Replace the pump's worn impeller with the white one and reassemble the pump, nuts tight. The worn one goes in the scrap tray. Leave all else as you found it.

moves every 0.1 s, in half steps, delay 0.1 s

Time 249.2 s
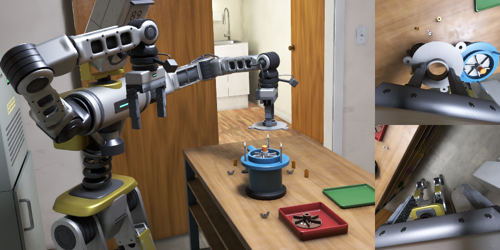C515 R472574539500600500455500411110e417532494 L565612654500600500469500405049e514567707

L464492379
L466502388
L475508413500500500500
L484508443
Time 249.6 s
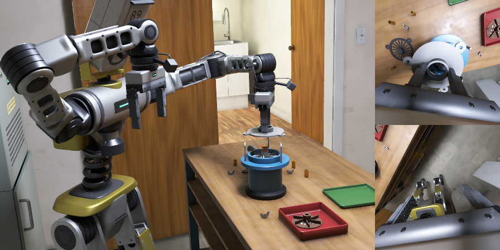C515 R472574538500600500455500411110e417532494 L557611629500600500469500405049e523564695

L492504474
hold
L500500500
hold
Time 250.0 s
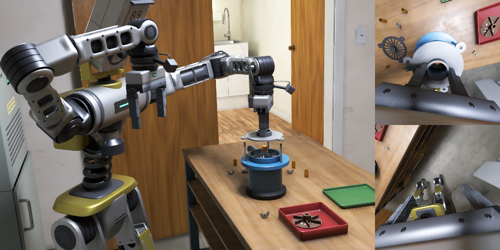C515 R472574539500600500455500411110e417532494 L556612624500600500469500405049e526563690

L502502500
L500510500
L500522502e497500506
L500536502
L502544500
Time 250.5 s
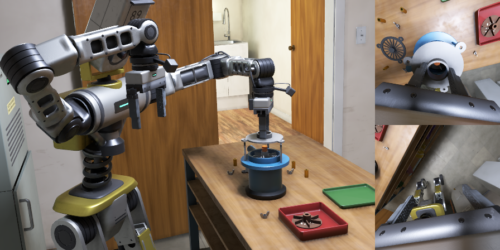C515 R472574539500600500455500411110e417532494 L556614624500600500469500405049e526563690

L500548500
L500544500
L500532500
L500518500500500500517
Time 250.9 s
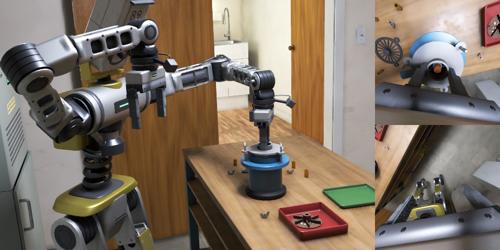C515 R472574539500600500455500411110e417532494 L556624624500600500469500405049e527566690

hold
hold
hold
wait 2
L500488500
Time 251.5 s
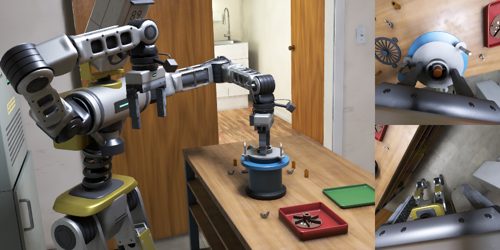C515 R472574539500600500455500411110e417532494 L556626624500600500469500405066e527567690

L500472500
L500452500
L497438504500500500464
L493434521
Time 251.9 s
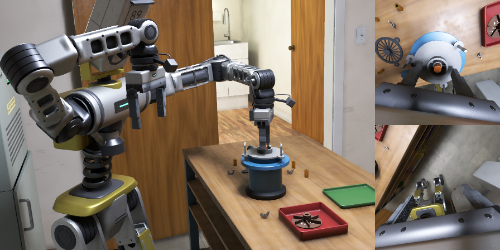C515 R472574539500600500455500411110e417532494 L556621625500600500469500405066e526566690

L487446549
L480478580
L475514599
L474538605
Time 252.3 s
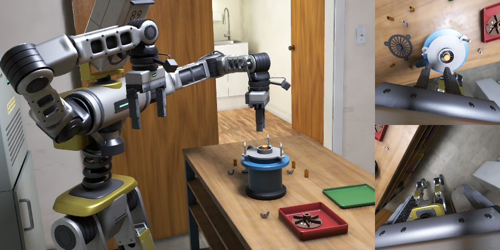C515 R472575538500600500455500411110e417532494 L553610634500600500469500405030e521564698

L472552603
L473560599
L474566595
L476568593
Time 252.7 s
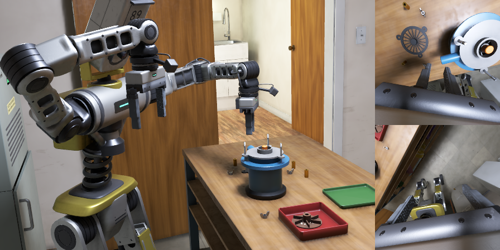C515 R472574539500600500455500411110e417532494 L547620657500600500469500405030e505572715

L476570591
L476574589e423522531
L477574588e427520526
L477572584e435516518
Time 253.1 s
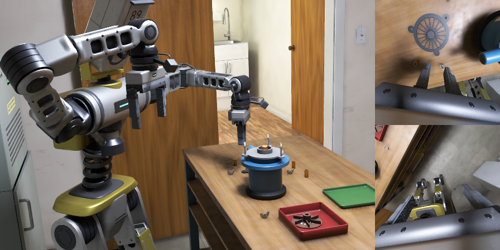C515 R472575538500600500455500411110e417532494 L542636677500600500469500405030e487577724

L479570576
L485554556
L491534535
L495516518
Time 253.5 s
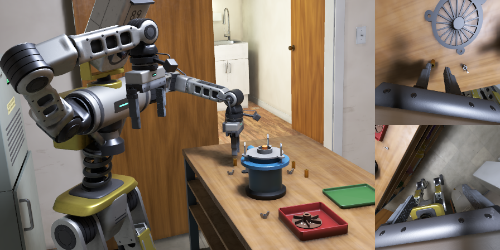C515 R472574539500600500455500411110e417532494 L538650693500600500469500405030e476579727

hold
hold
hold
L502506498
L502516498
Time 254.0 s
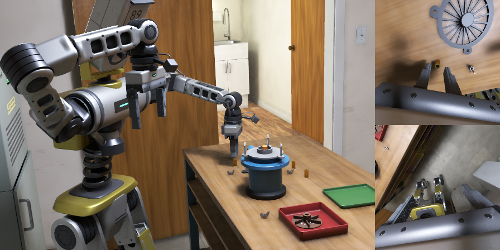C515 R472574539500600500455500411110e417532494 L537652695500600500469500405030e475579727

L500528500
L500532500
L500524500
L500514500500500500470
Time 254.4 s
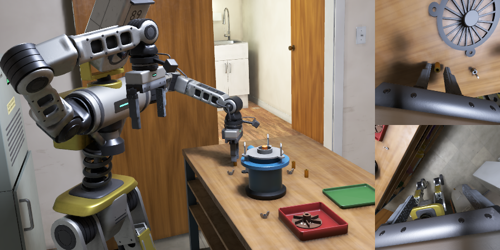C515 R472574539500600500455500411110e417532494 L537658695500600500469500405030e477578727

hold
hold
hold
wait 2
L500494500
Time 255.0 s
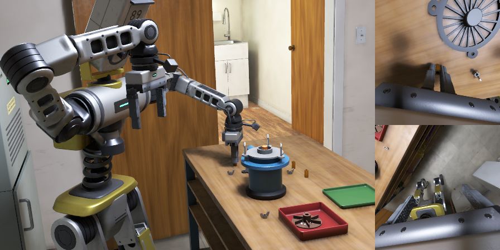C515 R472574539500600500455500411110e417532494 L537659695500600500469500405013e478578727

L499486494
L501470466
L502454436
L503438410e538504490
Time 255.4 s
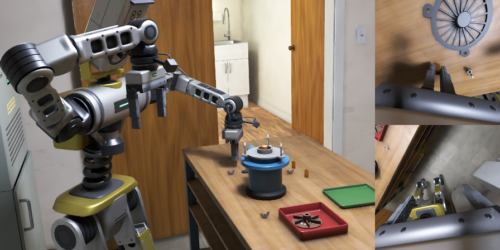C515 R472574539500600500455500411110e417532494 L537655690500600500469500405013e478578727

L504428395
L504424389
L502426389
L504424391
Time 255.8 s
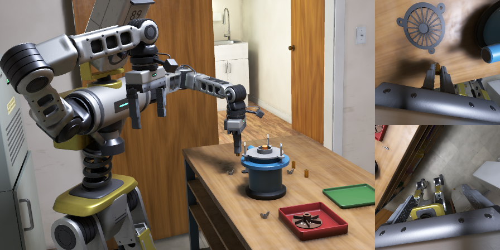C515 R472574539500600500455500411110e417532494 L538639667500600500469500405013e490577723

L504424391
L502426389
L503428387
L504430389e579454417
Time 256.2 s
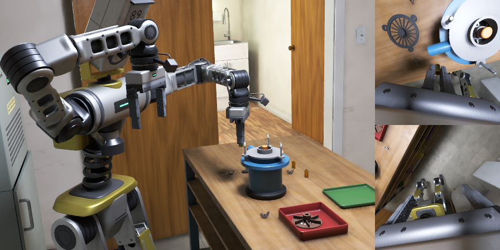C515 R472574539500600500455500411110e417532494 L539623643500600500469501405013e509571712

L504436393e568450413
L503456415e547462430
L502476444e527478454
L502490474
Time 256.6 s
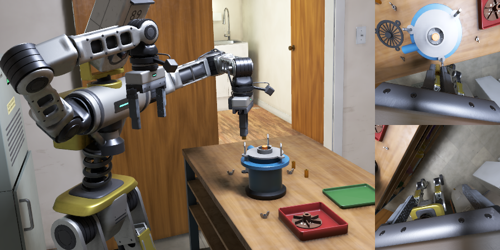C515 R472575538500600500455500411110e417532494 L539611623500600501469501405013e523561694

hold
L500500500
hold
L500502500
L500510500
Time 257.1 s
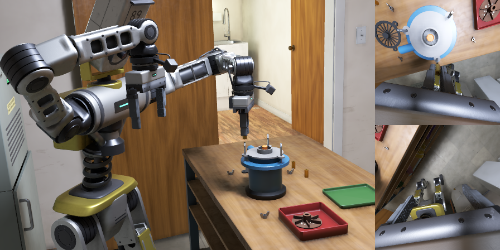C515 R472574539500600500455500411110e417532494 L540610621500600500469500405013e525560691

L500520502
L500532502
L500542500
L500544500
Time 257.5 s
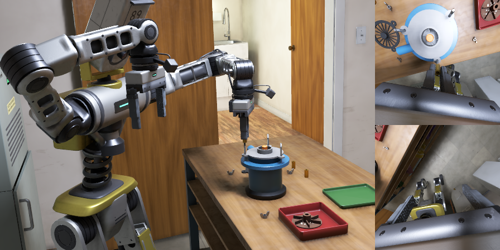C515 R472574539500600500455500411110e417532494 L539614621500600500469500405013e525562692

L500540500
L500528500
L500516500500500500517
L500508500
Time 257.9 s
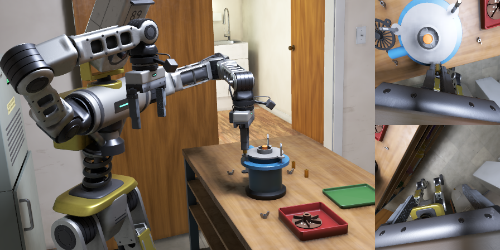C515 R472574539500600500455500411110e417532494 L539623621500600500469500405013e525565692

hold
hold
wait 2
L500492500
L500480500
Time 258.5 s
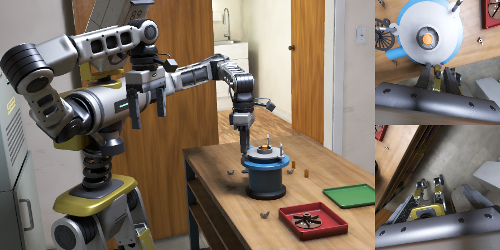C515 R472574539500600500455500411110e417532494 L539624621500600500469500405030e525565692

L500462500
L506452503
L539454522
L576466544
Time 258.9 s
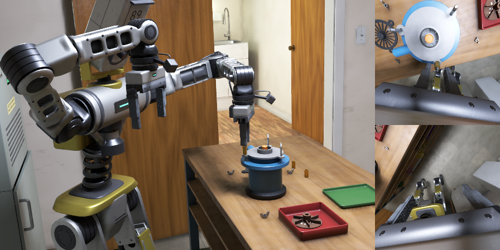C515 R472574539500600500455500411110e417532494 L540616621500600500469500405030e525563692

L599484555e489498517
L606504560e495498507
L605524558e502512500
L599544555e507516493
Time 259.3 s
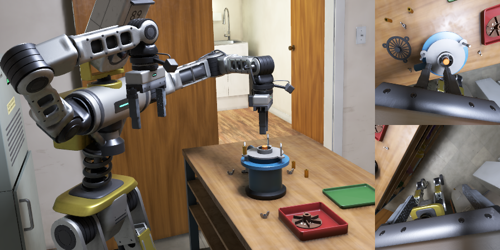C515 R472574539500600500455500411110e417532494 L559612632499600500469500405030e523562695

L591566552
L586580547
L579590542
L571598539
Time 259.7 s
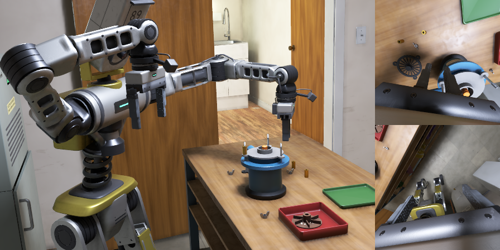C515 R472574539500600500455500411110e417532494 L579625644499600500469500405030e526567692

L564600534
L556596531
L541576520
L527552512
